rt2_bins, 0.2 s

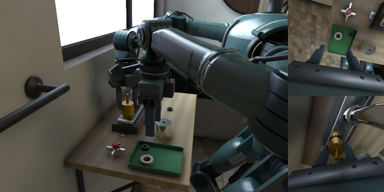R 446 143 88, -1 1 -100, -80 -60 0, 41. L 320 313 129, -1 1 -100, 1 -100 -1, 64. Base. Camera 229 762 392, 23 -89 -38, -97 -26 1

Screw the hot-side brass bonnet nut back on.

0 128 128 128 127 129 45 183 128 128 128 128 128 128 107 128 128 128
